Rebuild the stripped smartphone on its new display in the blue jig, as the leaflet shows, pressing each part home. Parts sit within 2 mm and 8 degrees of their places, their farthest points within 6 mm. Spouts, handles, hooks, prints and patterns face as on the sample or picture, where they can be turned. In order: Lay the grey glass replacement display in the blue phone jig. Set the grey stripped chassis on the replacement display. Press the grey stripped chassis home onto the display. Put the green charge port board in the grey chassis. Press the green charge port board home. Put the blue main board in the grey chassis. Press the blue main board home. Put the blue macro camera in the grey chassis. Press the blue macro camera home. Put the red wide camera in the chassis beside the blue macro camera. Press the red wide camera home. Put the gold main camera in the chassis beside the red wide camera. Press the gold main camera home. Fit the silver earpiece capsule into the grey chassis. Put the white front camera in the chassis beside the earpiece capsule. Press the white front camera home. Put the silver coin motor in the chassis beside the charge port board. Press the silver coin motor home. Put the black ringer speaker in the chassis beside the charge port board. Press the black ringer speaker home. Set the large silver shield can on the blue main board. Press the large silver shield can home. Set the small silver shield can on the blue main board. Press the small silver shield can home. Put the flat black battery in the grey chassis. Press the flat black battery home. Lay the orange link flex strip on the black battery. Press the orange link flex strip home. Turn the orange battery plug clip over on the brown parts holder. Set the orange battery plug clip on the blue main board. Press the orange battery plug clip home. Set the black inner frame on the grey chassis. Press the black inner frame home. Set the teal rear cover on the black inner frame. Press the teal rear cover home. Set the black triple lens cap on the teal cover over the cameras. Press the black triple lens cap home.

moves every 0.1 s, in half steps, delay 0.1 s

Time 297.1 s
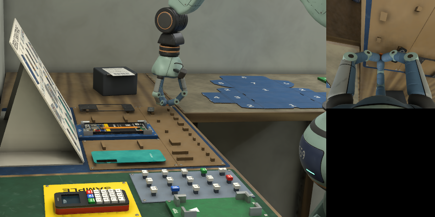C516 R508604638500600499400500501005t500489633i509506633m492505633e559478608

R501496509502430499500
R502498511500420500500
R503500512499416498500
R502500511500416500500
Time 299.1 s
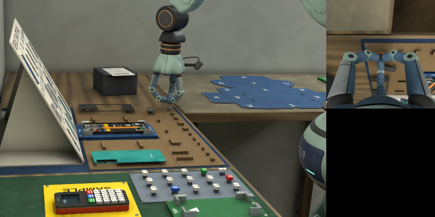C516 R509605643501600499471499404004t500489633i509506634m493504633e559479611

R497510499503484501500
R499514498501484502500
R499514498501490502500
R500512500500494500500i498497497
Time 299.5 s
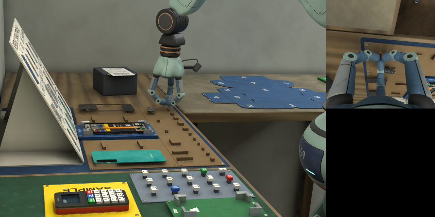C516 R508607643500600501480501402004t500489633i509506634m493505633e559480611

R500508500
R500506500
hold
hold
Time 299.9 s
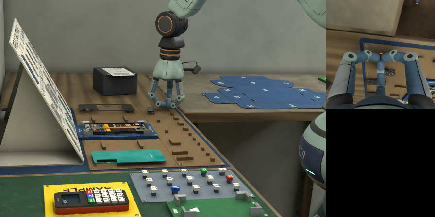C516 R508608642500600500482500402004t500489633i509505632m493504632e558481611

hold
Rt500501499i499499500m500499500
Rt500499500i500500501m500501500
Rt500498500i502501500m498501500
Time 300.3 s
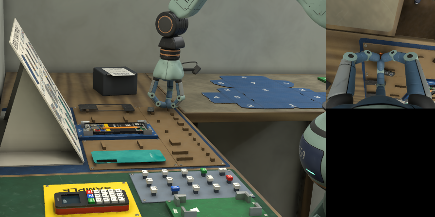C516 R508608642500600500482500402004t500489633i509505633m493504633e558481611

Rt500496500i504502500m496503500
Rt500493500i507504500m492505500
Rm493504500
Rt500496499i504502500
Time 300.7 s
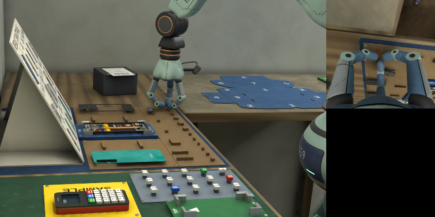C516 R508608642500600500482500402017t500482633i514508633m487508632e558481611

Rt500499499
hold
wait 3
R500494500t500494500i506503500m494503500
R500488500
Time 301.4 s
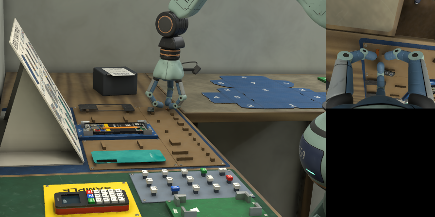C516 R508608642500600500482500402023t500480632i517510633m484510632e558480611

R500482500i505503500
R500480500t500498500
R500484500
R500488500
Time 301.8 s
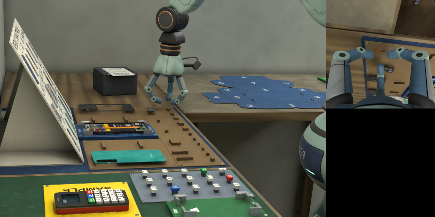C516 R508604642500600501482500402034t500475632i522512633m479512633e560478610

hold
hold
hold
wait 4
R500492500500502500500t500492502i510506505m490506505
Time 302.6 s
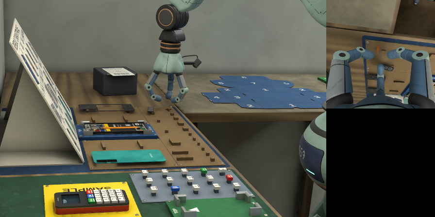C516 R509603642500600500482500402034t500475632i522512633m479512633e560478610

R504484500502506499500t500486510i520512514m480512514
R523478499501518494500t500469513i526516512m471517513
R544476498501534490500t500465511i532518508m467519508
R560484497503548486500t500469505i524514502
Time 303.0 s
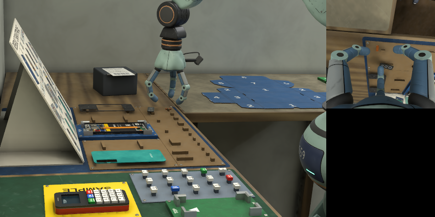C516 R512600642503600501472502404083t500453644i543525646m456526646e563475609

R565492498502554484500
R560500497499550484500t500491499m495503499
R547504499499538487500
R526508500498522494500t500498500
